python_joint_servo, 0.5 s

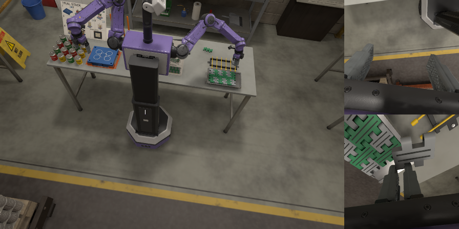R joints 126 26 -65 87 55 -54 45, 265 -729 160, -10 -19 -98, 88 -47 0, 13. L joints 148 -8 -123 136 48 -84 53, -7 472 356, 0 0 -100, -29 -96 0, 94. Torso joints 830. Base. Camera -1134 -247 1525, 51 0 -86, 13 -99 7
right.servo_j([2.203, 0.459, -1.136, 1.517, 0.952, -0.935, 0.778])
right.gripper.move(0.013)
left.servo_j([2.588, -0.142, -2.145, 2.370, 0.830, -1.458, 0.929])
left.gripper.move(0.094)
torso.move(0.830)
base.move(0.000, 0.000, 0.000)

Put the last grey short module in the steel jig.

right.servo_j([2.271, 0.756, -1.098, 1.382, 0.863, -0.765, 0.217])
right.gripper.move(0.000)
left.servo_j([2.587, -0.144, -2.146, 2.372, 0.830, -1.458, 0.929])
